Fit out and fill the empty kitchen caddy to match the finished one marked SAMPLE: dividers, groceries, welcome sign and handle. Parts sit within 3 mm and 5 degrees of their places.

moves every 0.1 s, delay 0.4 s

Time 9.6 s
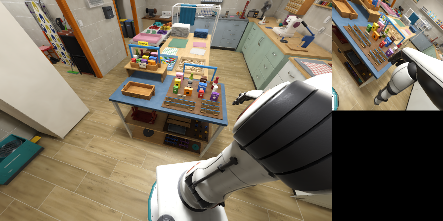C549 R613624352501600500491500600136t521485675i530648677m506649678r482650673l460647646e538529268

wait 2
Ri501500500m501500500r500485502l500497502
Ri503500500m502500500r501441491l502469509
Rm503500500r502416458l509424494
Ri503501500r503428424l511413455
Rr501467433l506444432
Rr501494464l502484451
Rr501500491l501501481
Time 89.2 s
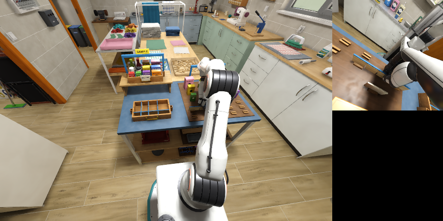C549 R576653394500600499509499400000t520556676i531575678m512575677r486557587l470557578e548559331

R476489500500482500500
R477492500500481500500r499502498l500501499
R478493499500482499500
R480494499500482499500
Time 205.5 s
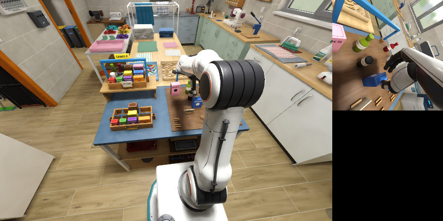C549 R563635409522595479570499572038t522537676i533596677m509597677r486557592l470555584e533536300

R502496496504482506500
R502496496503483507500
R503496496502484507500
R503496497502484506500
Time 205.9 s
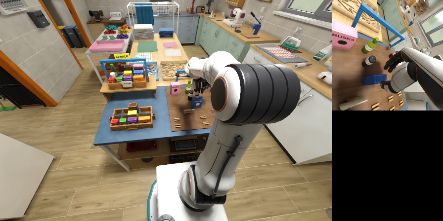C549 R563634408519598490548499588043t521534677i533599678m509599678r486557593l470556584e535532288

R503497498502486506500
R503497498501487506500
R502497497501486506500
R502497497501486506500
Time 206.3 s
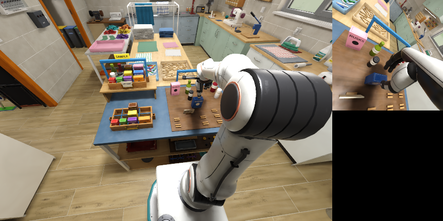C549 R563633407512599498524499597043t521534677i533599678m509599678r486557593l470556584e537530281

R502498498500488505500
R501500498500490504500
R501505498500494503500
R501510498500497502500
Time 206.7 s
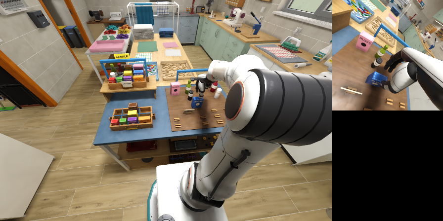C549 R564632406506600501503498600043t521534677i533599678m509599678r486557593l470556584e538530280

R501509498
R500503498
hold
hold
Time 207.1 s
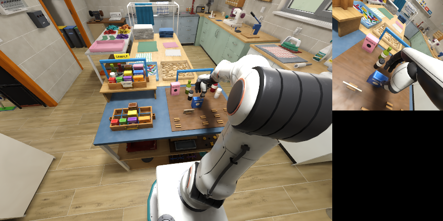C549 R564633406501600502490498600043t521534677i533599678m509599678r486557593l470556584e540531282

hold
hold
R500505501
R500511502
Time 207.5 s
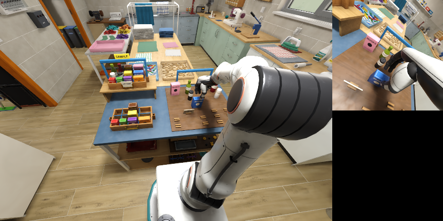C549 R564635405500600502490498599043t521534677i533599678m509599678r486557593l470556584e540531282

R499515501
R499515499500501501500
R500514499
R501510499
R500506499
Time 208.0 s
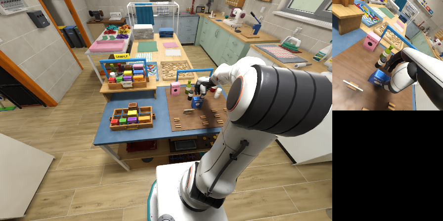C549 R564638406500600501490499599043t521534677i533599678m509599678r486557593l470556584e541531284

hold
hold
hold
hold
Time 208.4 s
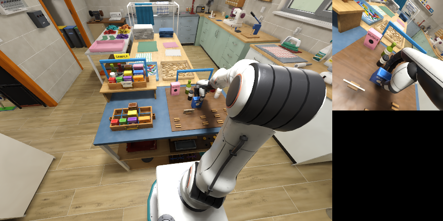C549 R564644406500600501491499600043t521534677i533599678m509599678r486557593l470556584e542532287

Rt500505500i500496500m500497500
Rt500507500i500494500m500495500
Ri500493500m500495500
Rt500502500i500493500m500495500
Rt500500499i500499499m500494499
Rt501505499i500496499m500498499
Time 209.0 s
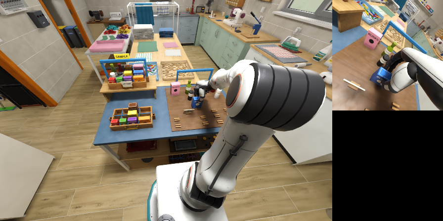C549 R564644406500600501491499600039t521537677i533597678m509597678r486557593l470556584e542532287

Rt501514497i499494498m500497498r500500497l501500498
Rt502522495i499490498m500494498r500500496l501500496
R499498499t502523494i498489497m499491497r500500496
R493494497i498488497r500500496l501501496
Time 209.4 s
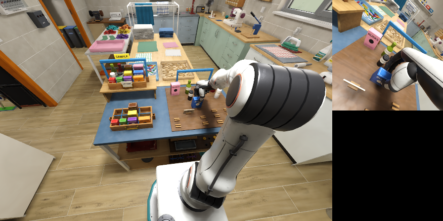C549 R564644406500600501491498600033t521537677i534592678m509592678r486557593l470556584e542532287

R484490494m499490496r500500496l501501496
R472487490r500501496
R461486486r500501496l500501497
R455487484m500491497r500501496l500501497
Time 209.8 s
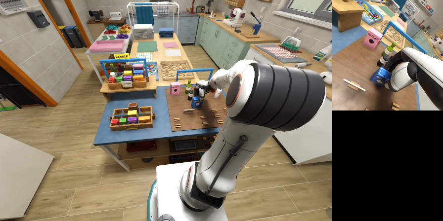C549 R563644406499600501491499600030t521541677i534592678m509593678r486557589l470556581e542532287

R451488483
R450489482r499501497l500501497
R451489482
R451489483
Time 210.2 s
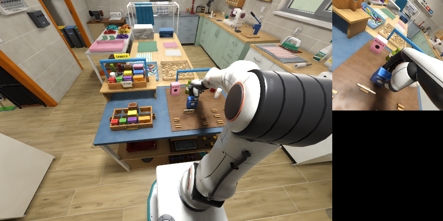C549 R550639401500600502491498600030t521541677i533592678m508593678r486558584l470557576e538530279

R451489484r500502498l500501499
R451489483
R451489483
R451489483
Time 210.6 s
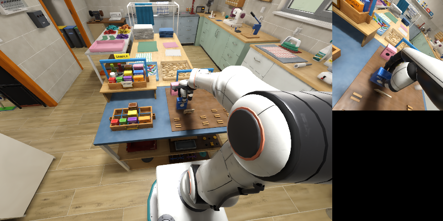C549 R528635395500600502491498600030t521541677i533592678m509593678r486558581l469559573e535529268

R450489483499499501500
R450490483
R451491484
R450492483
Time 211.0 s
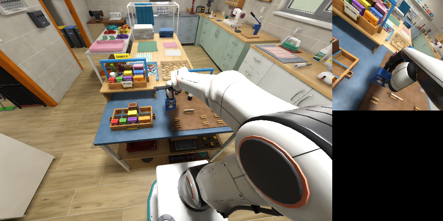C549 R507631388500600502491498600030t521541677i533592678m509593678r486560580l469559572e536529261

R452494483
R455497485
R462502487
R474508491
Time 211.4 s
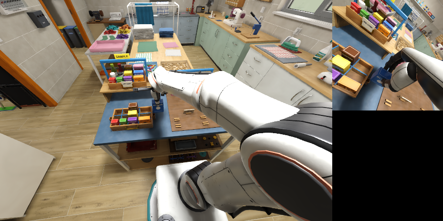C549 R485627381500600502490498600030t521541677i533592678m509593678r486560580l469559572e538529260

R487511495
R496507498
R500502499
hold
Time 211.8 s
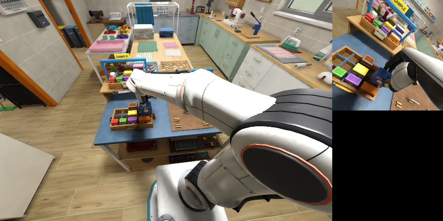C549 R466627375500600502490498599030t521541677i533592678m509593678r486560580l469559572e536529265

hold
hold
hold
hold
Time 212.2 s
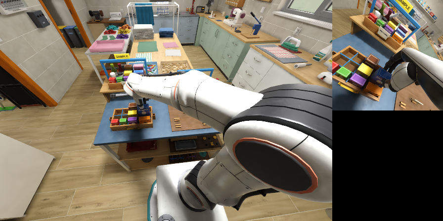C549 R464630375499600501490499599030t521541677i533592678m509593678r486560580l469559572e534529267

R502498500
hold
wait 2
R500505501500501500500
R500511502500502500500
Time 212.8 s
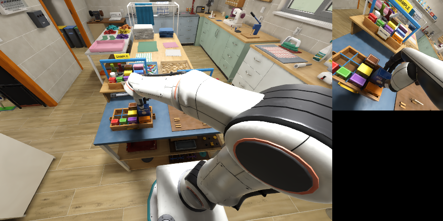C549 R464630375499600501490499599030t521541677i533592678m509593678r486560580l469559572e534529267

R501514503499502500500
R501515503498501500500
R501516503498500500500
R500515502498500500500
R501514501
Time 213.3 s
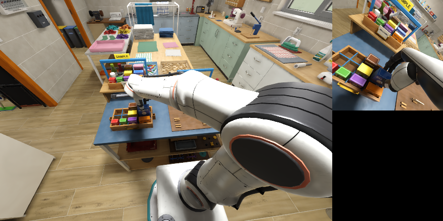C549 R464632375499600501491499600030t521541677i533592678m509593678r486560580l469559572e533529268

R501512501499500500500
R502509500
R502504500
R502501499500500500500
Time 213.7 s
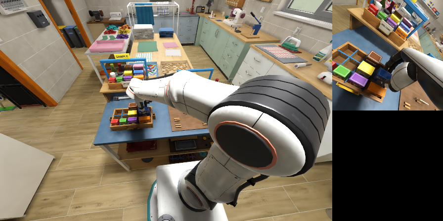C549 R464639376500600497492502600030t521541677i533592678m509593678r486560580l469559572e530529273

hold
hold
R501502499t501516496i499491498m500493498r500501500
R501502500t500505499i500497499m500498499
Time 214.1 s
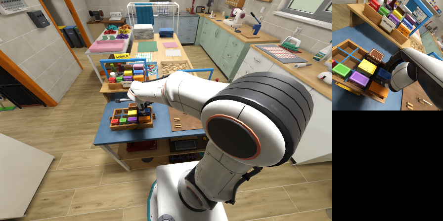C549 R464643377500600497492503600030t521540677i533592678m509592678r486560580l469559572e528530275

Rt500499500i500501500m500501500r500499500
Rt500499500i500502500r500499500
Rt500499500i500502500m500502500
Rt500499500i500503500m500503500
Rt500496500i500504500m500505500
Rm500503500
Rt500497499m500501500
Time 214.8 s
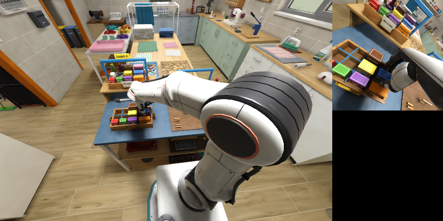C549 R463644377500600496492504600034t521538677i533593678m509593678r486559580l469559572e528530275

Rt501498499
hold
hold
R501498500
